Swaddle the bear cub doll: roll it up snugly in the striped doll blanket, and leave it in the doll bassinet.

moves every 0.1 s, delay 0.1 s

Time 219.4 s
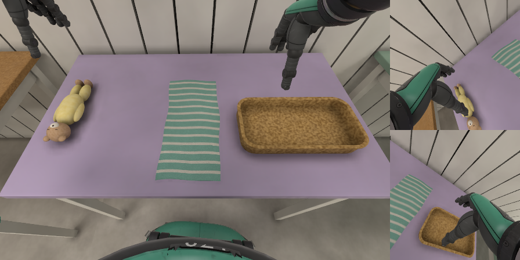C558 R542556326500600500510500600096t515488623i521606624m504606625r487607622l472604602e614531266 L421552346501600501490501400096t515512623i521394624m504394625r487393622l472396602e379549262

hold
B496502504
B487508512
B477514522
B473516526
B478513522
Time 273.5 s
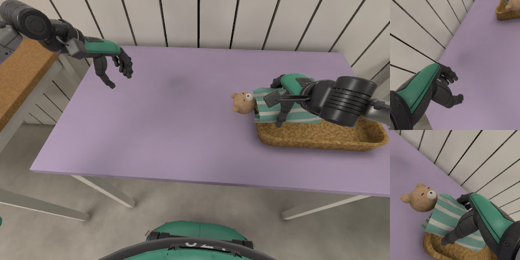C558 R561595333501598521506479598089t516488623i521593625m504592626r487586622l472583609e624541243 L444588353500600500438500421040t515481624i521426626m504425626r488425621l472423609e384559266

R554500497
R552500498
R548500498
R538500498
R526499498
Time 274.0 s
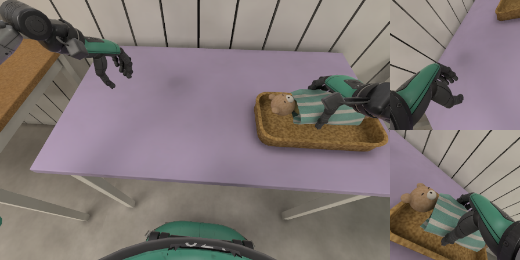C558 R586596332502598521506479598089t516488623i521593625m504592626r487586622l472583609e627533226 L444588353500600500438500421040t515481624i521426626m504425626r488425621l472423609e384559266

R513499499
R505499500500501500500
hold
hold
hold
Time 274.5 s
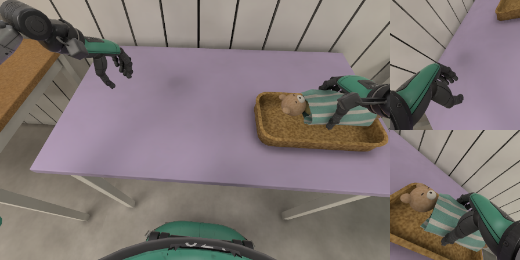C558 R589596331502598521507479598089t516488623i521593625m504592626r487586622l472583609e627532225 L444588353500600500438500421040t515481624i521426626m504425626r488425621l472423609e384559266

hold
hold
hold
R499499499
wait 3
R500499500
hold
hold
R500505501
R501514502
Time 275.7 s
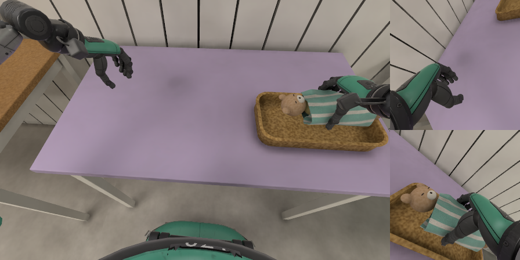C558 R589596331502598521507479598089t516488623i521593625m504592626r487586622l472583609e627533225 L444588353500600500438500421040t515481624i521426626m504425626r488425621l472423609e384559266

R501521503
R502523503
R501521503
R501518502
R499516501
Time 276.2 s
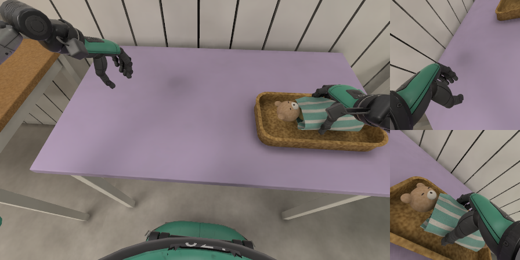C558 R590606333502598521507479598089t516488623i521593625m504592626r487586622l472583609e627536229 L444588353500600500438500421040t515481624i521426626m504425626r488425621l472423609e384559266

R500516501
R500515502
R500515502
R500509501t499518504i500490501m500495500r500503500l500505499
Rt499505501i500505500m500508499r500510499l500515496
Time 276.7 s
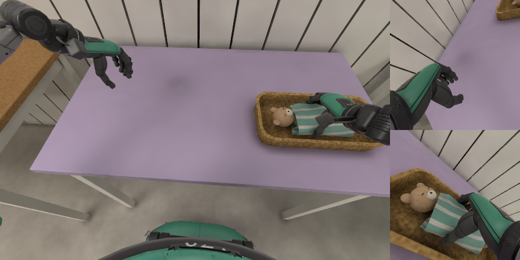C558 R590615334502598521507479598089t516488623i521593625m504592626r487586622l472584609e626539232 L444588353500600500438500421040t515481624i521426626m504425626r488425621l472423609e384559266

R500499500t499495498i500516497m500518497r500519498l501518494
Rt499491496i500517496m500518496r500518497l500518492
Rt500491496i500512496r500514497l500511494
Rr500509498l499507496
Rt500499499m500501500
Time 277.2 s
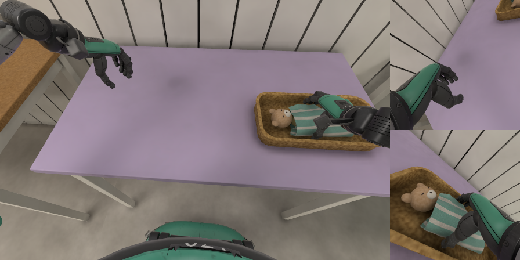C558 R590615334502598521507479597096t515482620i521612621m504612622r487610619l472608600e626539232 L444588353500600500438500421040t515481624i521426626m504425626r488425621l472423609e384559266

hold
hold
R500492500i500499500
R500484500
R500477500
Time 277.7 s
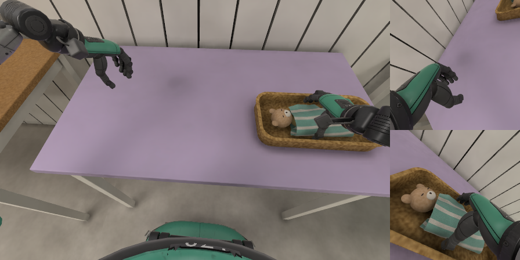C558 R590612334502598521507479597096t515482620i521611621m504613622r487613618l472610598e627538231 L444588353500600500438500421040t515481624i521426626m504425626r488425621l472423609e384559266

R500476499t500496498i500504498m500503498r500503498l500503497
R501472500t500495497i500505497m500504497r500504497l500504497
R500468500t500496498
R500460498
R499455495
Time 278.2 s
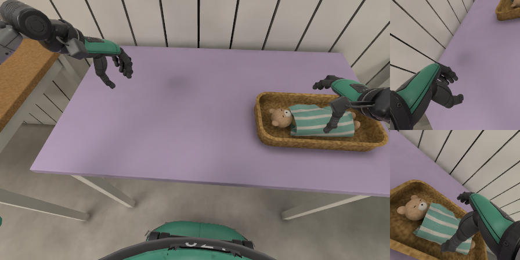C558 R590597334502598521507479597096t515477617i521616618m504616619r487617615l471614595e627534227 L444588353500600500438500421040t515481624i521426626m504425626r488425621l472423609e384559266

R500454491
R500459489
R500468491
R499478494
R499489497
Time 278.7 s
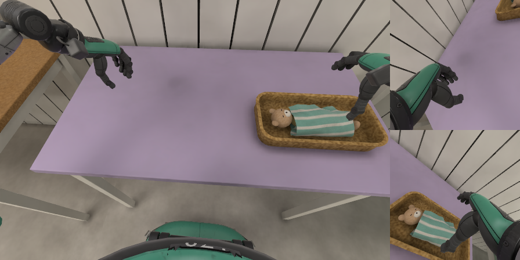C558 R590578329502598521506479597096t515477617i521616618m504617619r487617615l471614595e627529220 L444588353500600500438500421040t515481624i521426626m504425626r488425621l472423609e384559266

R500495499
hold
hold
hold
hold
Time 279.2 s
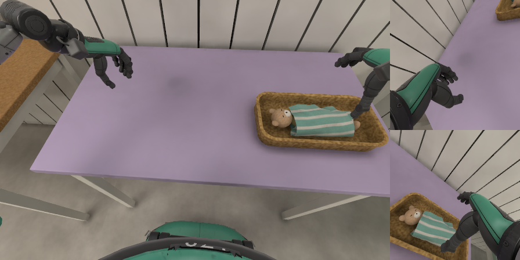C558 R590577329502598521506479598096t515477617i521616618m504617619r487617615l471614595e627528220 L444588353500600500438500421040t515481624i521426626m504425626r488425621l472423609e384559266

hold
hold
hold
hold
hold
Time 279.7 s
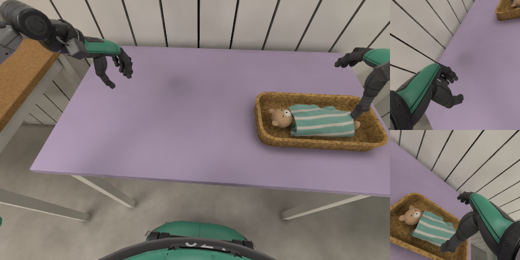C558 R590577329502598521506479598096t515477617i521616618m504617619r487617615l471614595e627528220 L444588353500600500438500421040t515481624i521426626m504425626r488425621l472423609e384559266

done
